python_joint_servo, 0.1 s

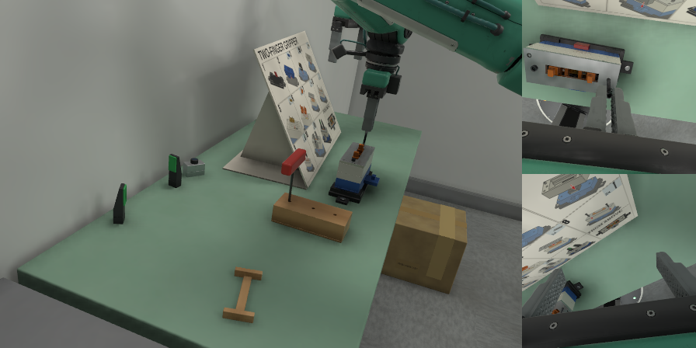R joints 95 27 -83 83 -86 100 -124, 658 -126 1029, 0 0 -100, 0 -100 0, 110. L joints 109 22 -111 114 101 -71 106, 476 36 929, 0 0 -100, 34 -94 0, 7. Torso joints 579. Camera 27 927 1217, 58 -71 -41, -74 -67 12
right.servo_j([1.665, 0.478, -1.453, 1.441, -1.507, 1.741, -2.169])
right.gripper.move(0.110)
left.servo_j([1.906, 0.390, -1.939, 1.987, 1.769, -1.238, 1.855])
left.gripper.move(0.007)
torso.move(0.579)

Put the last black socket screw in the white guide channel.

left.servo_j([1.897, 0.391, -1.945, 1.987, 1.757, -1.231, 1.857])
left.gripper.move(0.000)
